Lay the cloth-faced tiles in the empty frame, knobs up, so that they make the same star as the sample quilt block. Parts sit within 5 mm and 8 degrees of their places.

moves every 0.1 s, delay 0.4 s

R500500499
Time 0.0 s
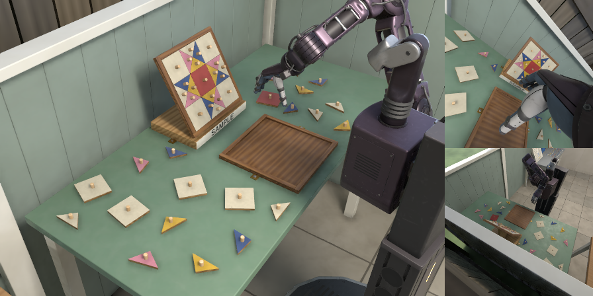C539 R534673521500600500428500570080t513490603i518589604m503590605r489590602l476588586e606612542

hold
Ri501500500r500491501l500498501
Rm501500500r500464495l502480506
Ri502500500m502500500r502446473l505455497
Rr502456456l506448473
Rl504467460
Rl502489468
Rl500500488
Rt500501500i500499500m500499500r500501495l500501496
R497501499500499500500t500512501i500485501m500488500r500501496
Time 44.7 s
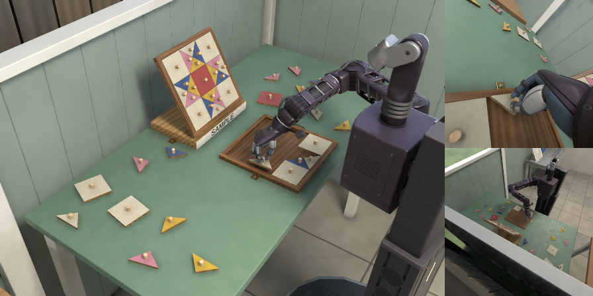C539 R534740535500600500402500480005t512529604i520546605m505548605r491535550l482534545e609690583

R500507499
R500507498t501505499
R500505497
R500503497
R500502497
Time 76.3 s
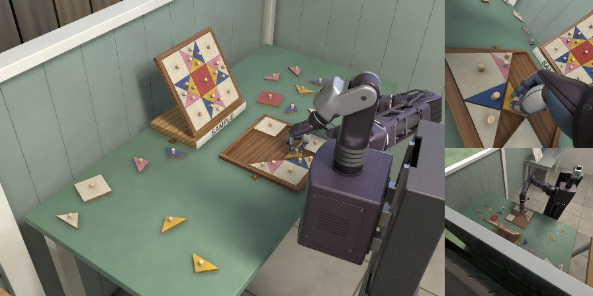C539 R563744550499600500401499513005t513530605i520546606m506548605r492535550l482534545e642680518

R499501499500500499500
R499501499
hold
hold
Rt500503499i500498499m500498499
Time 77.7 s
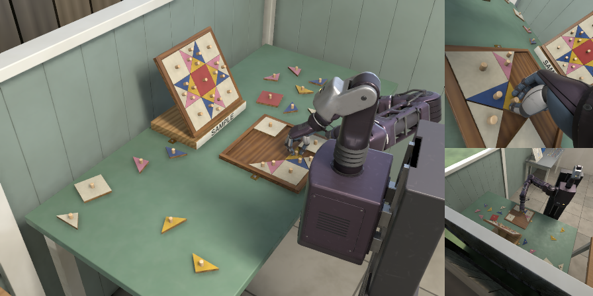C539 R563744549500600500401500513021t513523605i520555606m506557605r492535551l482534546e642680519

R468488483500492500500l500500501
R456495476500491500500r500500502l500500501e477502528
R451500471500491500500l500500501e470504533
R452500469500491500500l500500501e466503533
R454500467500491500500r500499501
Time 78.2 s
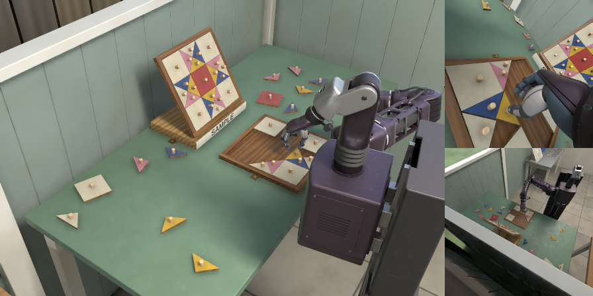C539 R557736546500600500400500507023t513521605i520557606m506557605r491535553l482534547e639678522

R455500465500491500500
R457500464500491501500
R459500462500492501500
R461500460500492500500
R463500458500492500500e445502519
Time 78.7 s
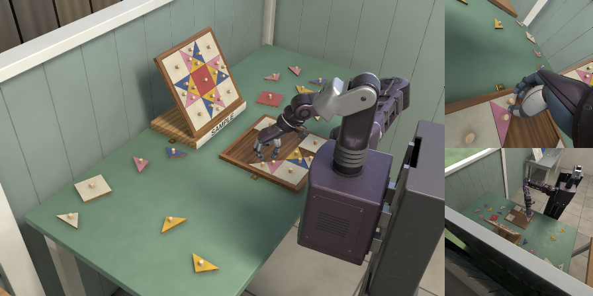C539 R533736530501600500400501491023t513521605i520557606m506557605r491534555l481534549e620679538

R465500456500492501500e441499514
R468499455500493501500
R470499452500493500500
R472500452500493500500
R474500450500493500500
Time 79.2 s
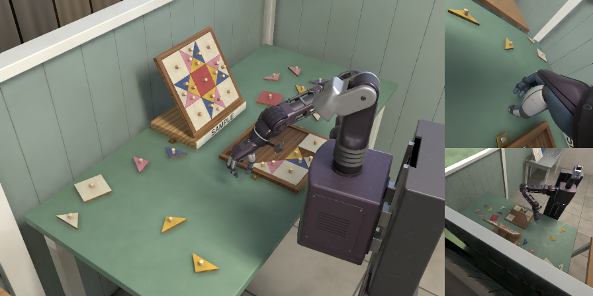C539 R513737509500600500403500476023t513521605i520557606m506557605r491534555l481534549e592681549

R477499450500494501500
R480500448500494501500e442504484
R481500447499494500500
R484499447500494500500
R486499445500495500500
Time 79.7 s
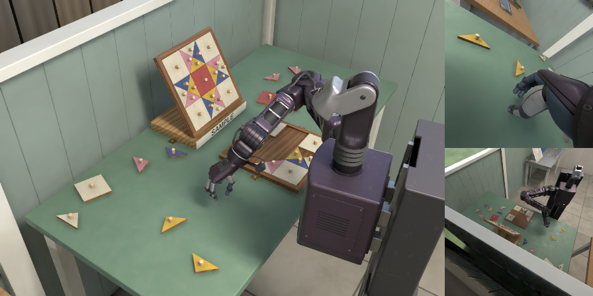C539 R500736486501600501406501465023t513521605i520557606m506557605r491534555l481534549e565682548

R489500445500495501500
R491501445499495501500
R494503450500495501500e463507463
R496506457500496500500e470505465
R498509469500497500500
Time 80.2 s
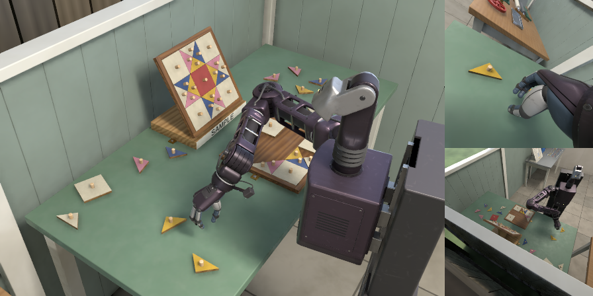C539 R491736456500600500410501455023t513521605i520557606m506557605r491534555l481534549e530686532

R499511480500497500500
R500509491
R500506497
R501504499
hold
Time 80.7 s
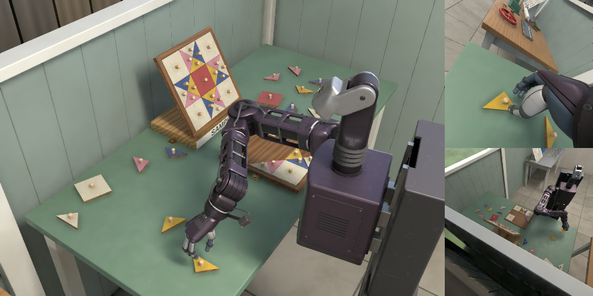C539 R489740437500600501414501449023t513521605i520557606m506557605r491534555l481534549e517690516

R500500499
hold
R500500499t500506500i500493500m500495500l501499502
R501505499
R501509500i499493499m500495500
R501510500t500505500i499493499m500495500
R501509499t500505500i500494500m500495500
